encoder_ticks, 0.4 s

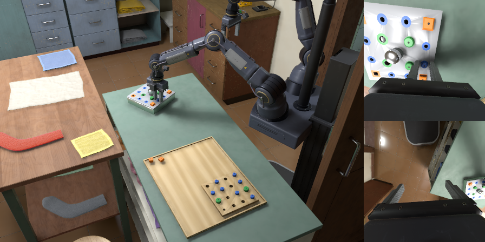R joints -33 32 5 75 -19 86 41, 446 -1 309, 0 0 -100, 0 100 0, 110. L joints -3 63 -56 58 33 67 58, 590 414 57, 0 0 -100, -100 -10 0, 27. Torso joints 561. Base. Camera -536 1451 1157, 52 -57 -64, -74 -67 -1
1670,2411,2109,2904,1837,3026,2520,110,2008,2761,1408,2710,2422,2805,2706,27,561,0,0,2048

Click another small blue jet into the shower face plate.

1670,2411,2108,2905,1837,3026,2520,110,2000,2740,1402,2718,2413,2818,2703,27,561,0,0,2048
